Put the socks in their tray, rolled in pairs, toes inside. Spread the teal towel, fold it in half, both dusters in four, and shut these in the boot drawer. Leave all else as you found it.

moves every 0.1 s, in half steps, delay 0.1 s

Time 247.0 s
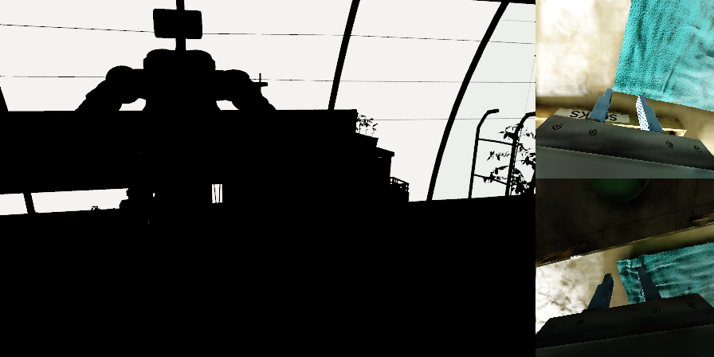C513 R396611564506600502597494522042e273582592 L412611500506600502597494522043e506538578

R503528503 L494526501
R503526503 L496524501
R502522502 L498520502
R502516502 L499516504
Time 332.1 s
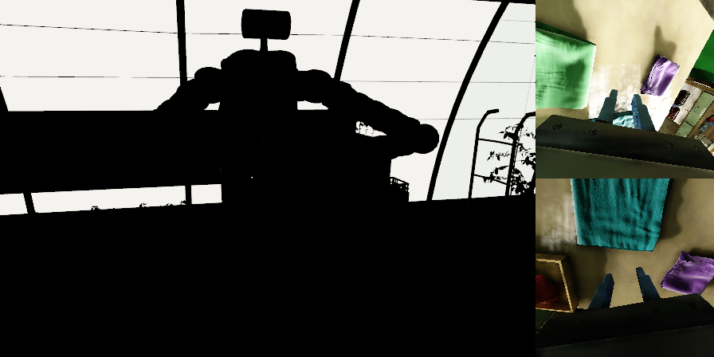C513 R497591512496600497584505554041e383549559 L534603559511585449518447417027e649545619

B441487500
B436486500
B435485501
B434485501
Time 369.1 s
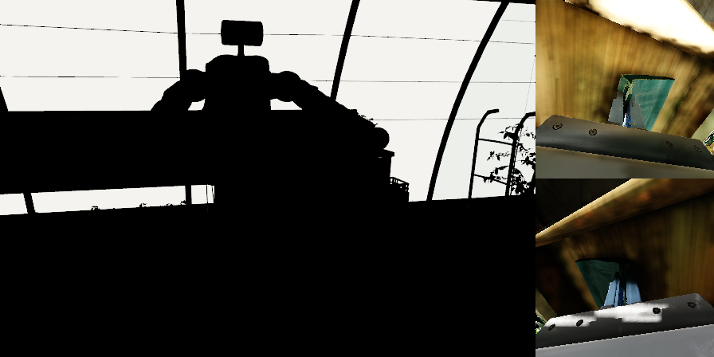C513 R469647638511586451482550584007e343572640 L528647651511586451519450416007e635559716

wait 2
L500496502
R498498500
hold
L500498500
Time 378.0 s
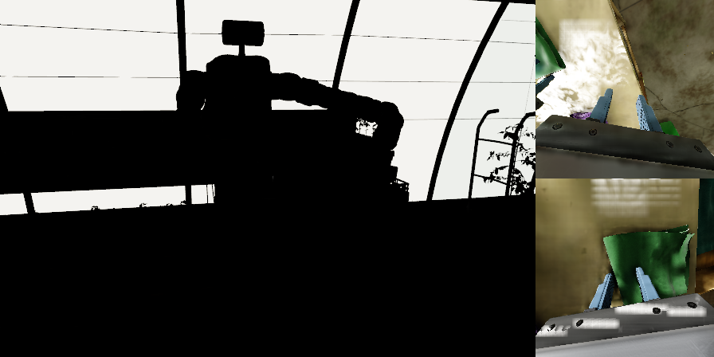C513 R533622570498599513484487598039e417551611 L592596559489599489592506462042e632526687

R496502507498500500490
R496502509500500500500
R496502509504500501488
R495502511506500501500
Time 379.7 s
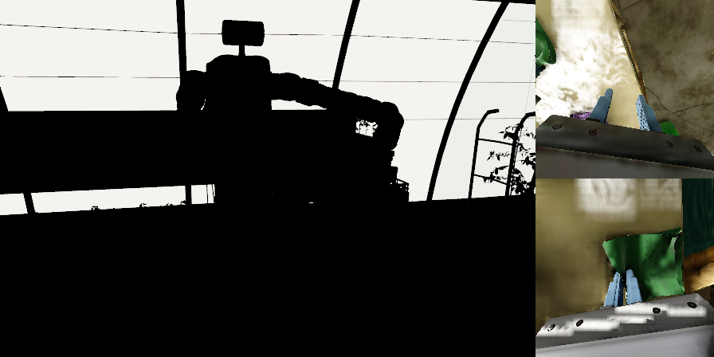C513 R533621575496598520484480597008e417552611 L592596559489599489592506462042e632526687

R495464511494500499500
R495460513
R495458513496500499500
R494452515494502499500
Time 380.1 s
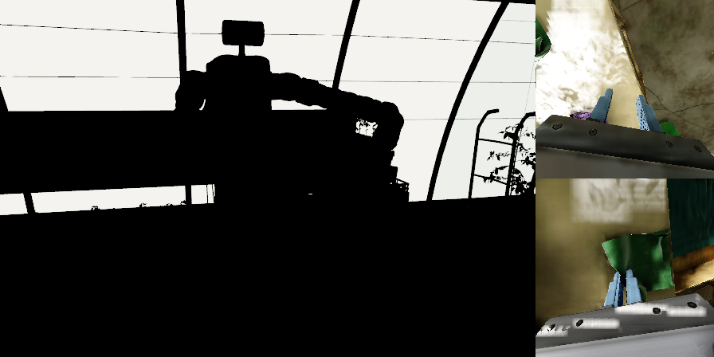C513 R532613577497599516484484597008e413549610 L592596559489599489592506462042e633526687

R496446518492502498500
R495440521494502499500e496476491
R492436525494504499500
R492436527494504499500
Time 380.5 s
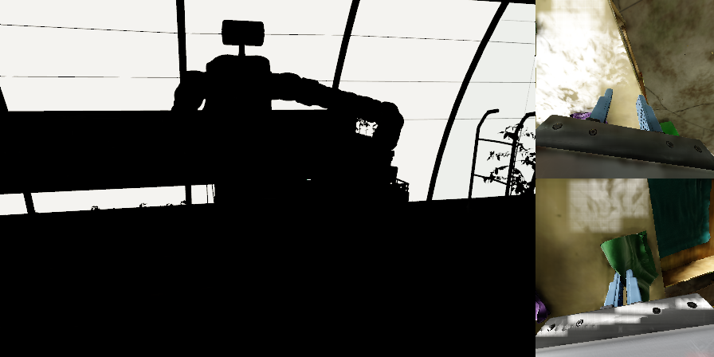C513 R531603581498599511486489598007e410546608 L592596559489599489592506462042e633526687

R493442531494502499500
R492456533494502499500
R490468533494506501500 L498496500500498500500
R488482536494516501500 L495498497500494500500
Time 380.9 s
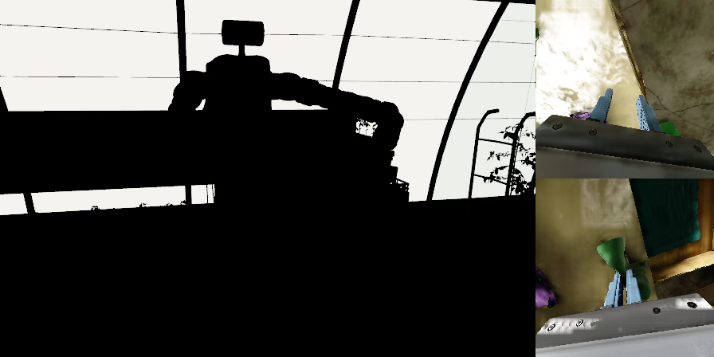C513 R530593587499600506488494599007e406542607 L592596559489599489592506462042e632526687

R485492540496526501500 L490498490500490500500
R480498545498532500500 L486498480498488502500
R475498546498534500500 L482498471498488502500
R470498549498534500500e480518508 L477500464500488502500
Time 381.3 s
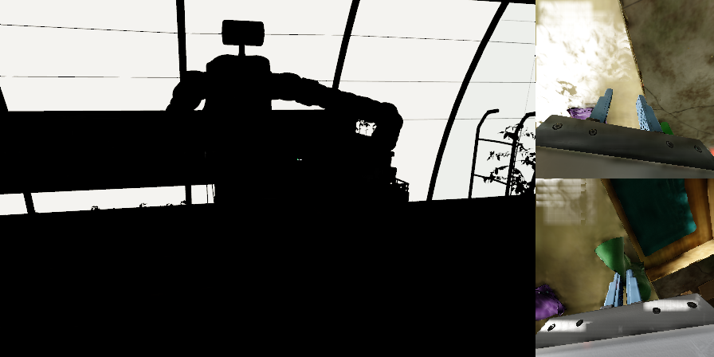C513 R526592596500600503511497599007e400545608 L590597555489599488595506470042e630527684

R470498551500532500500 L471500456500488502500
R468498550500532502500 L470502452498488500500
R468498552498532502500 L468504452498488500500
R470496551498532500500 L470502452498488502500
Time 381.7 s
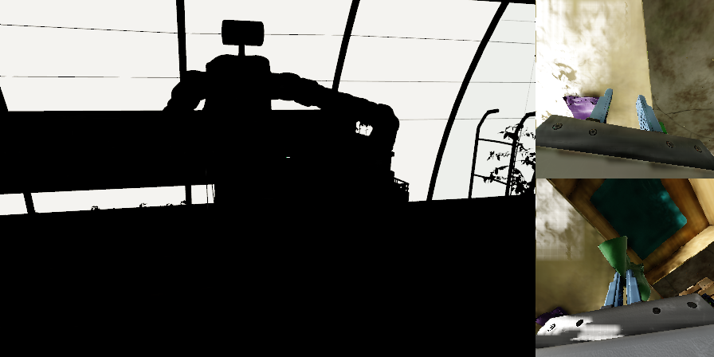C513 R521592605500600502531498595007e396548609 L585598546490599486597507477042e624528677

R468498550498534500500 L468502452498488502500
R469498546498532502500 L467502456498488502500
R472498543498532502495 L469502458498488502500
R477500540500532500500 L474502463498488502500
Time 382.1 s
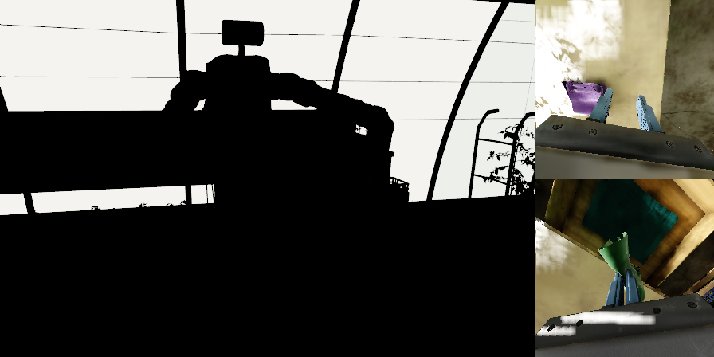C513 R515592615500600500553500585005e390552612 L578599536489598484599508485042e616530668

R477504540502534498500 L473504465498490502500e445508453
R477508538502534498500 L473504467498490502500e447504455
R477516536500534498500 L472504469498490500500
R480520534500532498500 L472506471498490500500
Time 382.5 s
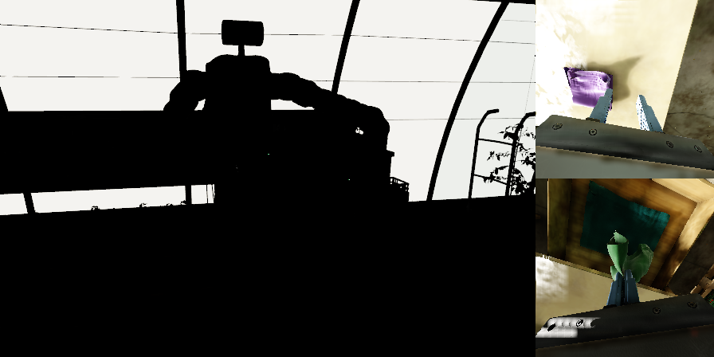C513 R510594624501600500574499567002e385559616 L572601527489598482599510494042e607530660

R480526534502532498500e481530520 L472506469498488502500
R481530530502532498500 L472506469498488502500
R481534530501532496500 L472506471498490502500
R483536531501534496500 L471508473498490502500
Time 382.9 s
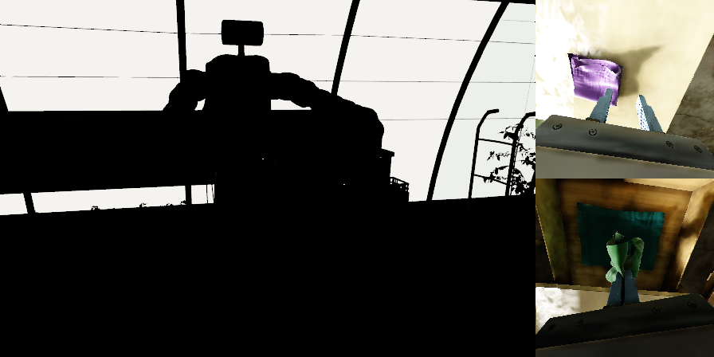C513 R506601630503600501588497547002e381566621 L567603520490598480599511502042e599532655

R483538531500534498500 L471508473498490502500
R484538527500532498500 L471508473498490502500
R484538523500530498500 L473508475498490502500
R488524516500520498500 L483504486
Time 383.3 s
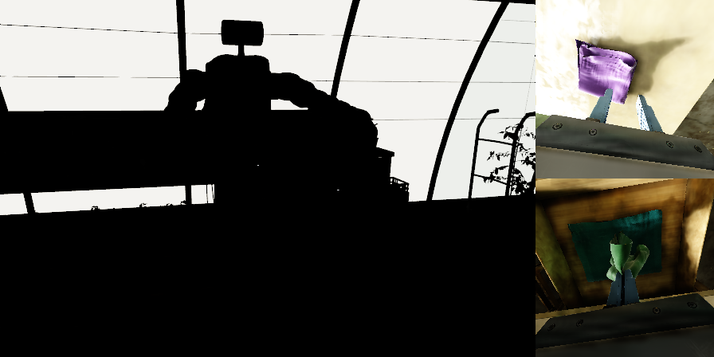C513 R503609636505600501597495525002e377575628 L561606514490597479599512509042e591533650

hold
R500498502500502500500
L502496502
hold
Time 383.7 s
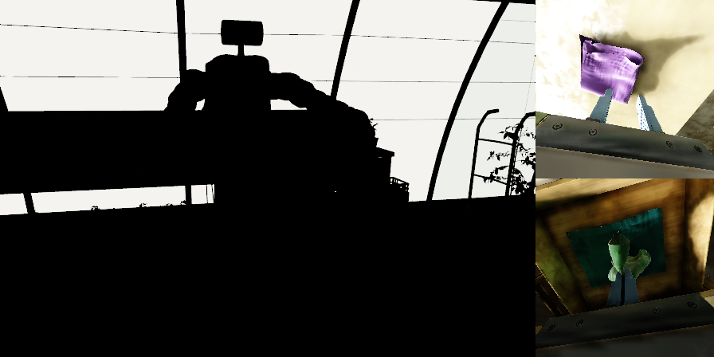C513 R502611636505600501598495522002e376576629 L560606513490597478599512510042e590533650

hold
hold
hold
hold
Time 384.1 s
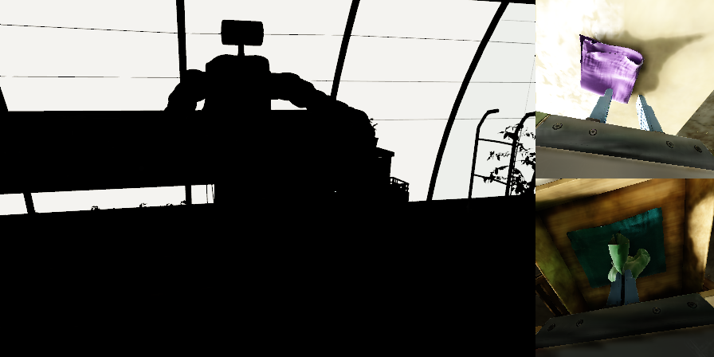C513 R502611636505600501598495522002e376576629 L560606513490597478599512510042e590533650

hold
hold
hold
hold
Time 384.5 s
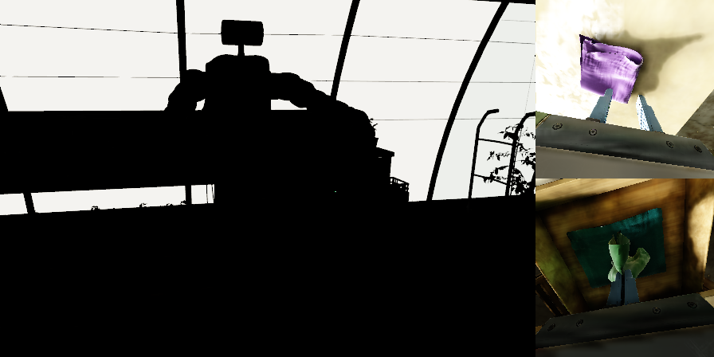C513 R502611636505600501598495522002e376576629 L561606513490597478599512510042e590533650

hold
hold
hold
hold
hold
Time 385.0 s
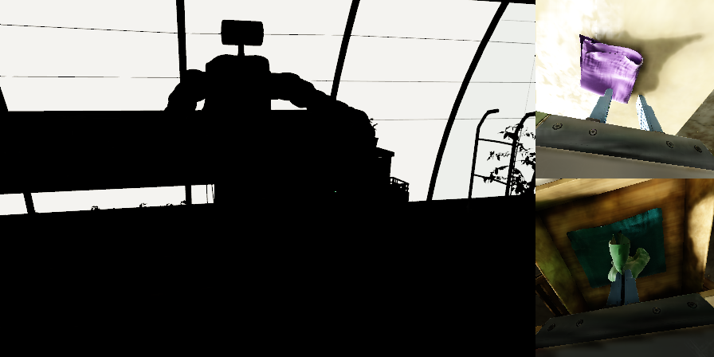C513 R502611636505600501598495522002e376576629 L561606513490597478599512510042e590533650

R498464502
R498432502500500502500e513468472
R500416500499500504500e515434450
R500422500e512406439
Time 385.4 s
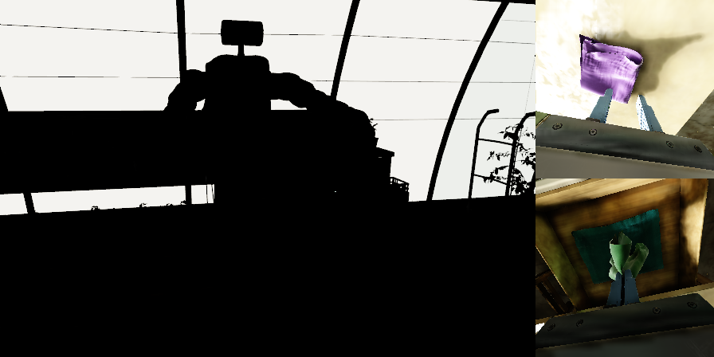C513 R502602636504600500597496522002e377573626 L561606513490597478599512510042e590533650

R498424500500500502500e509402443
R498426500500500502500e507408450
R498434500501500504500e509418459
R498436498e511438472
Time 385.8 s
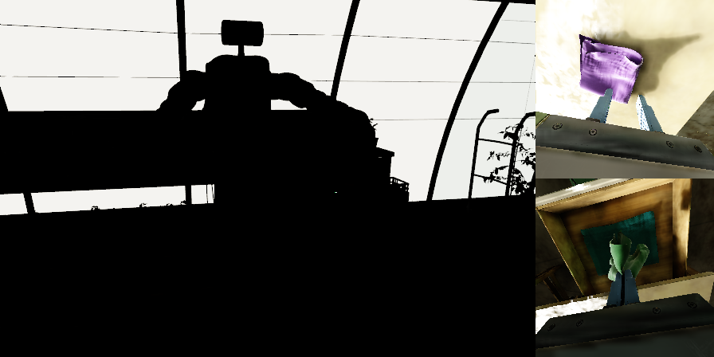C513 R502585636502600500598498522002e380549612 L561606513490597478599512510042e590533650

R498444498500500502500e508440475
R498450498500500502500e506432475
R497454493e502446482
R494458490e498468491
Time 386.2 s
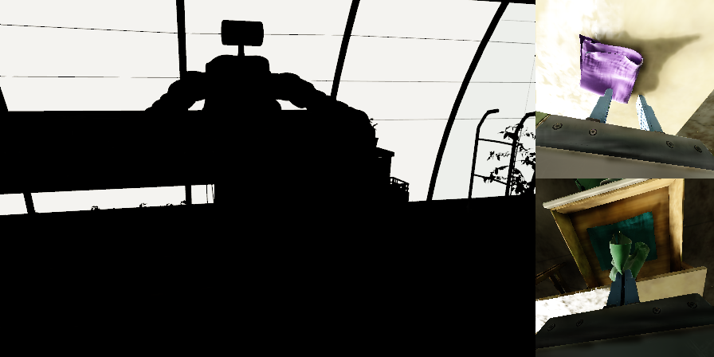C513 R502575635500600500598500522002e381538608 L561606513490597478599512510042e590534650

R491462484
R489460475
R485460466
R482464461
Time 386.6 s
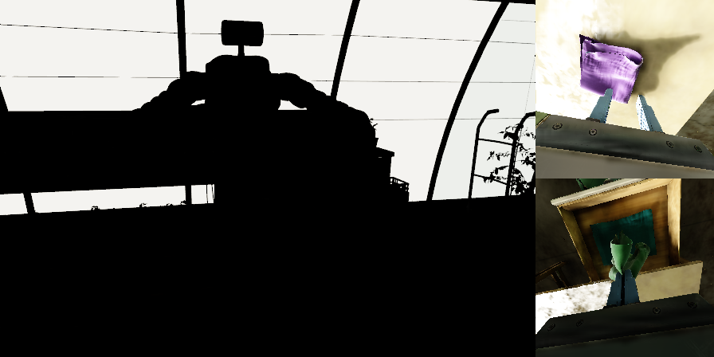C513 R500566629500600500598500522002e378531606 L561606513490597478599512510042e590534650

R480466454
R479466448
R476466441
R472468434
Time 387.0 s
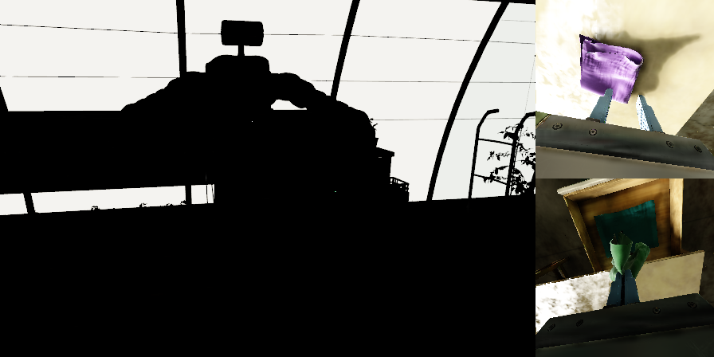C513 R496560619500600500598500522002e374527606 L561606513490597478599512510042e590534650

R470472432
R467474427
R467476421e472478504
R465478418
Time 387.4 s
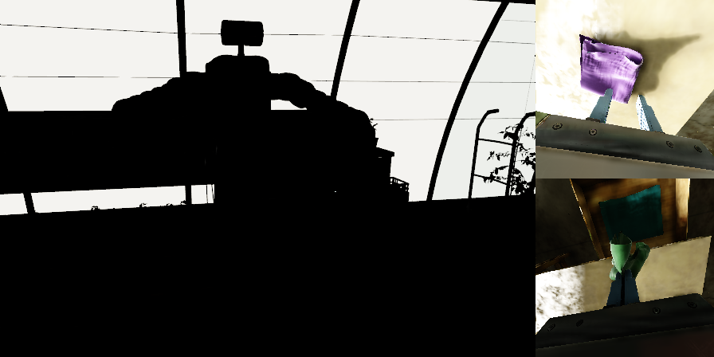C513 R490555604500600500598500522002e367523607 L560606513490597478599512510042e590534650

R463480411
R463486411
R462488407
R465492412
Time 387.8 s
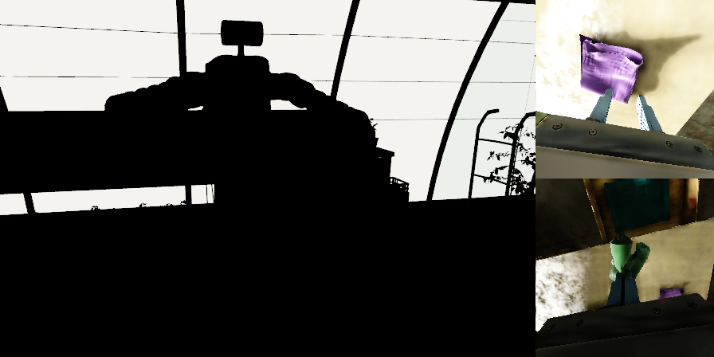C513 R481552582500600500598500522002e359518609 L560606513490597478599512510042e590534650

R478494446
hold
R500496502498500502500
hold
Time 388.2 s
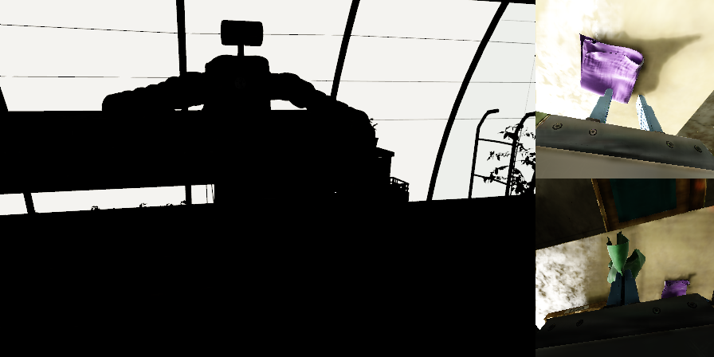C513 R478552574500600500598500522002e358517609 L560606513490597478599512510042e590534650

hold
hold
hold
hold
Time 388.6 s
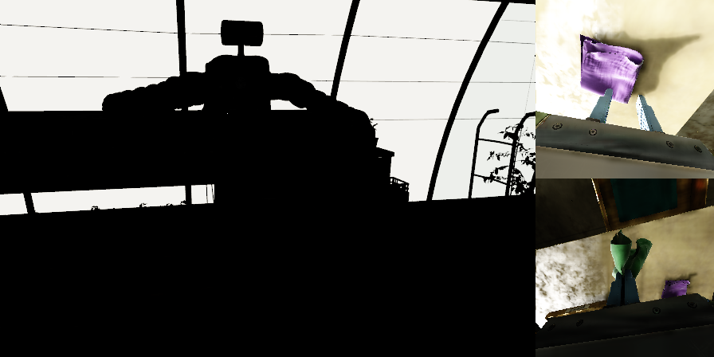C513 R478552574500600500598500522002e358517609 L560606513490597478599512510042e590534650

hold
hold
hold
hold
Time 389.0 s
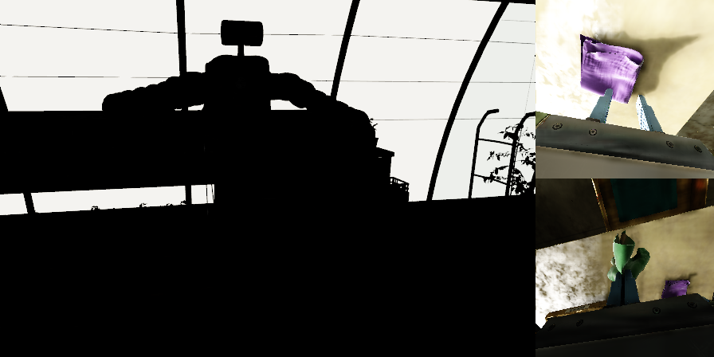C513 R478552574500600500598500522002e358517609 L560606513490597478599512510042e590534650

hold
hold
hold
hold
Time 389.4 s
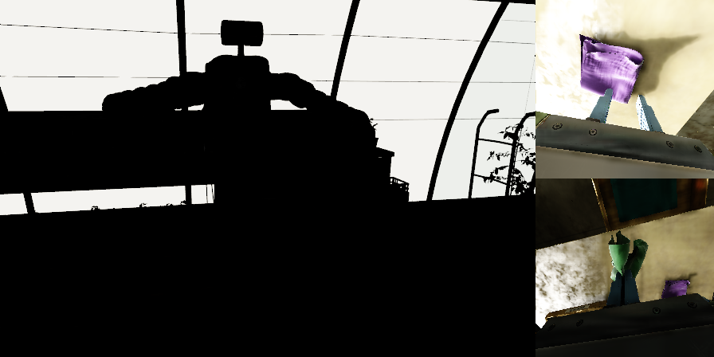C513 R478552574500600500598500522002e358517609 L560606513490597478599512510042e590534650

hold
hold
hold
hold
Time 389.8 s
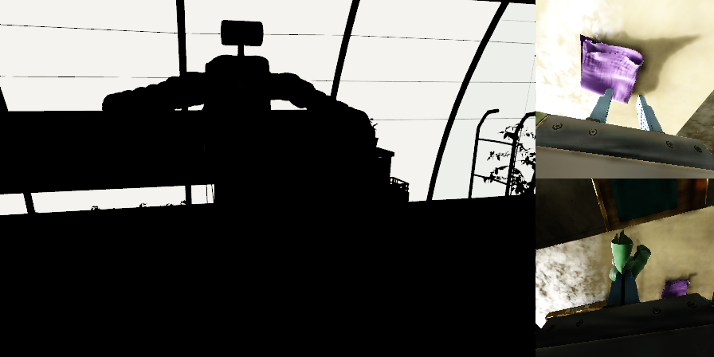C513 R478552574500600500598500522002e358517609 L560606513490597478599512510042e590534650

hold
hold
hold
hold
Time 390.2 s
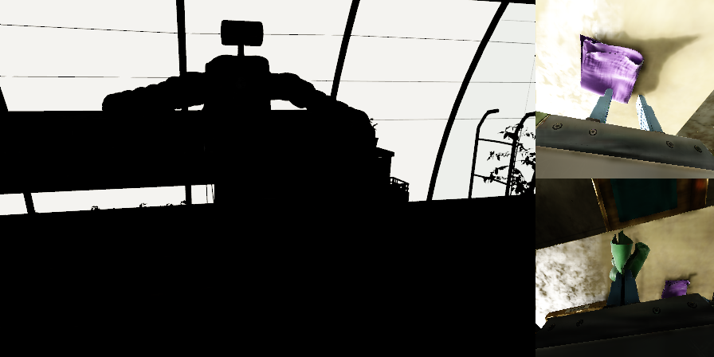C513 R478552574500600500598500522002e358517609 L560606513490597478599512510042e590534650

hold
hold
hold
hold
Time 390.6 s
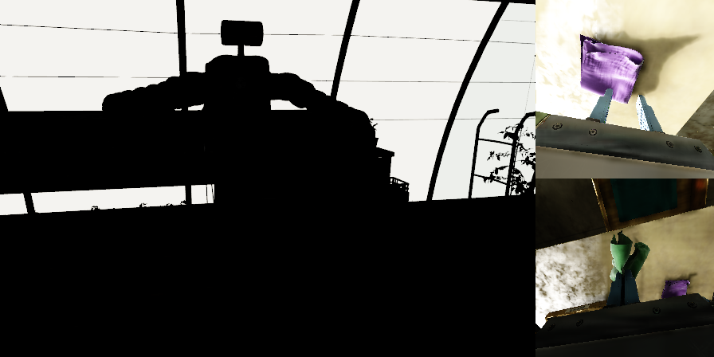C513 R478552574500600500598500522002e358517609 L560606513490597478599512510042e590534650

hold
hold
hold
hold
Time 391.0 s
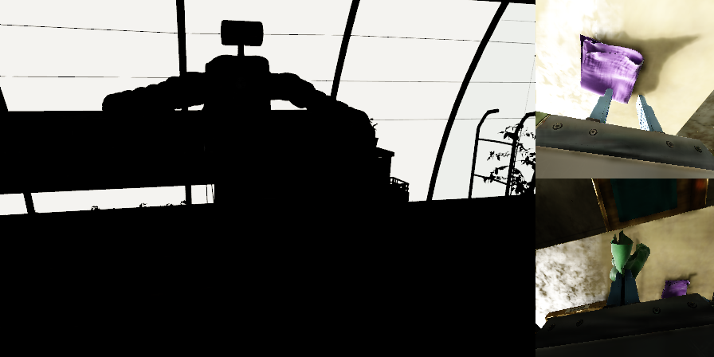C513 R478552574500600500598500522002e358517609 L560606513490597478599512510042e590534650

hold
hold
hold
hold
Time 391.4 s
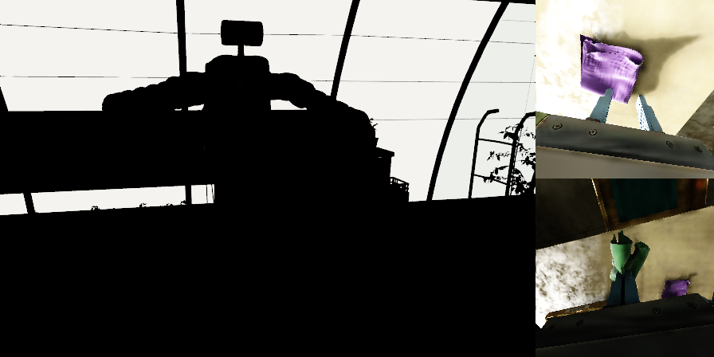C513 R478552574500600500598500522002e358517609 L560606513490597478599512510042e590534650

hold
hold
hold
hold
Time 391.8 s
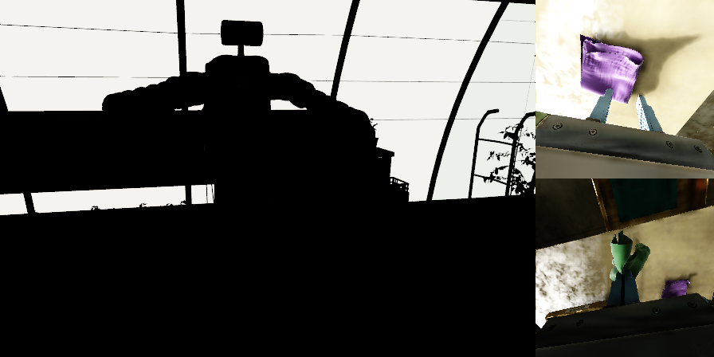C513 R478552574500600500598500522002e358517609 L560606513490597478599512510042e590534650

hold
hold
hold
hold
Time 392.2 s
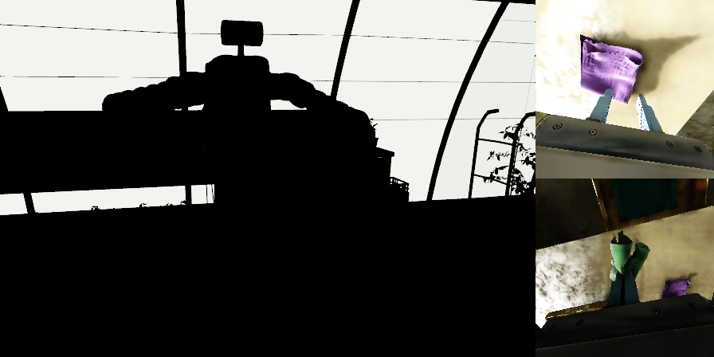C513 R478552574500600500598500522002e358517609 L560606513490597478599512510042e590534650

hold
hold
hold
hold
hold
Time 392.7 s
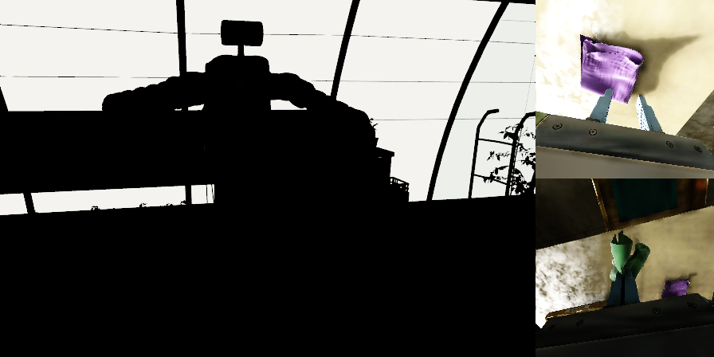C513 R478552574500600500598500522002e358517609 L560606513490597478599512510042e590534650

L499498504500500498503
L497510505505500497500
L494520509509500498504
L493526511509500498500
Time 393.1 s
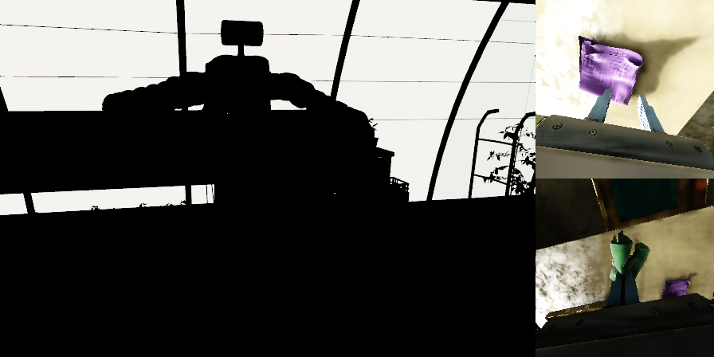C513 R478551574500600500598500522002e358517609 L560608513491598481599511510046e589534649

L493524511509500496500
L496524509509502496500
L498520508509502496500
L501520506
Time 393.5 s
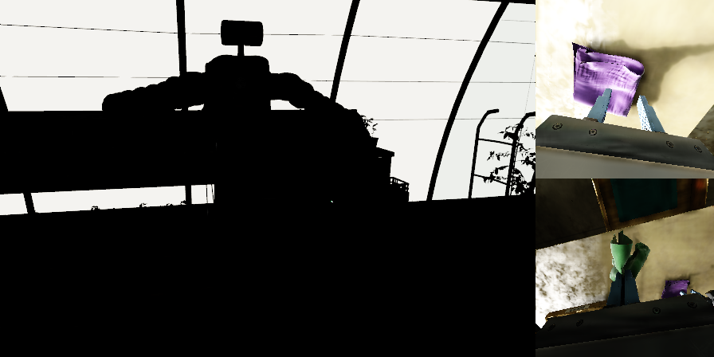C513 R478552574500600500598500522002e358517609 L559614515493599487599508510046e584535647

L499516504502500498503e445504479
L501516504
L502512502
L501514504
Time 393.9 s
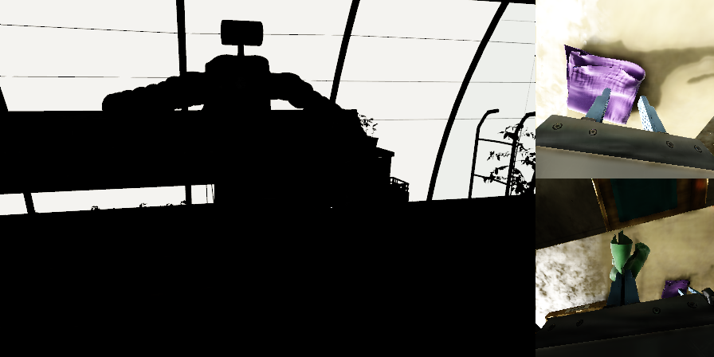C513 R478551574500600500598500522002e358517609 L559619515494599490599507510049e580537645

L499510504
L499510504
L501508504
hold
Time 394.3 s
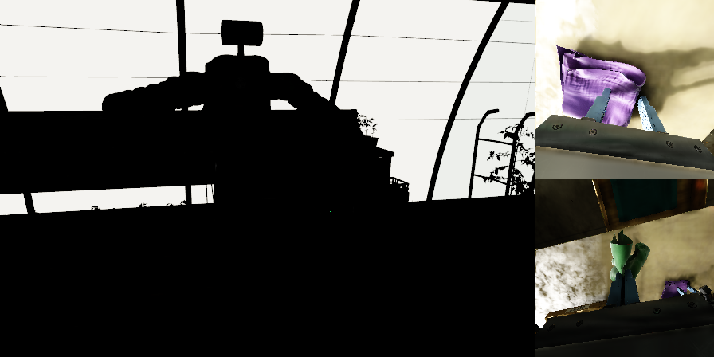C513 R478552574500600500598500522002e358517609 L559622515494599490599507510049e579538645

L501498504
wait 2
L502500502499500496500
L502500502500500492494
L499500504
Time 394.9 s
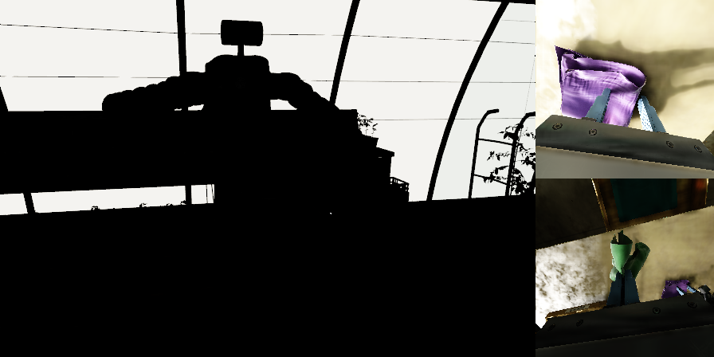C513 R478551574500600500598500522002e358517609 L559622515496599489599505510049e578538645

L497500503500500498489
L497502503
L495502503500500500495
L493500503
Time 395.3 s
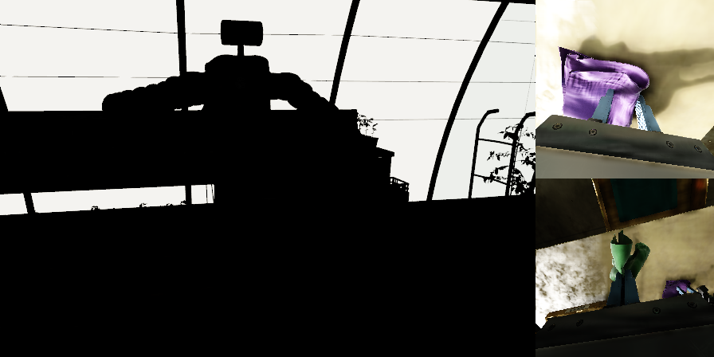C513 R478552574500600500598500522002e358517609 L558622515498599490599503510033e577538644

L495500503500500502495
L493502505
L493502505500500500495
L491500504500500500500
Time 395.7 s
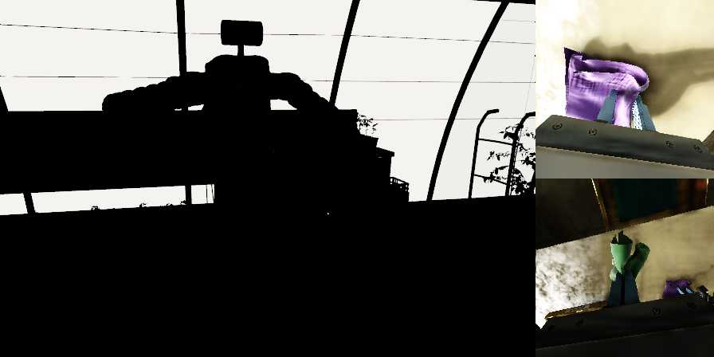C513 R478552574500600500598500522002e358517609 L557622515497599490599504510028e577538644

L493502503500500502495
L493502503
L493502505498500502496
L493502505498500502500
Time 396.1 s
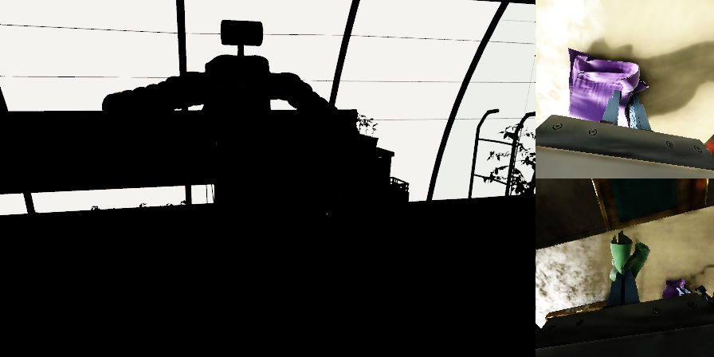C513 R478551574500600500598500522002e358517609 L556622515496599490599505510014e577538644

L493502503499500504493
L491502502499500504493
L489502504499500506500
hold
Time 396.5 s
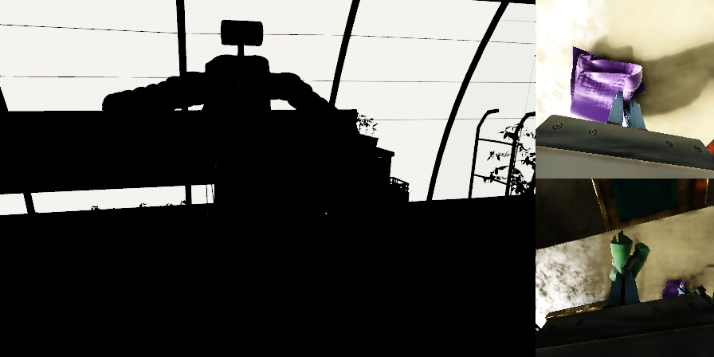C513 R478552574500600500598500522002e358517609 L555622514494599489599507510007e576538644

hold
hold
hold
L495492505
L491480504500500502500
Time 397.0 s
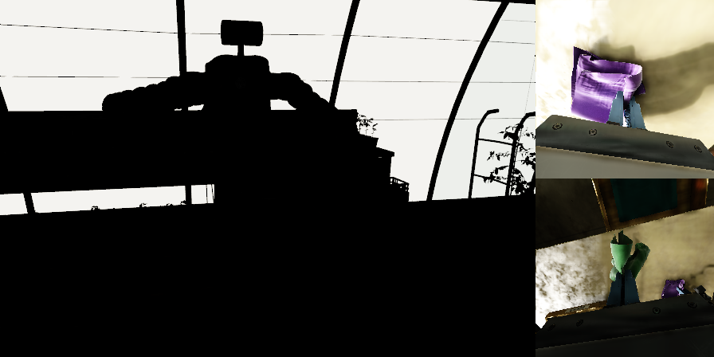C513 R478552574500600500598500522002e358517609 L554622515493599489599509510006e577539645

L489472502499500504500
L491468502499500504495
L493468505499500504500
L493468505501500504500e469486483
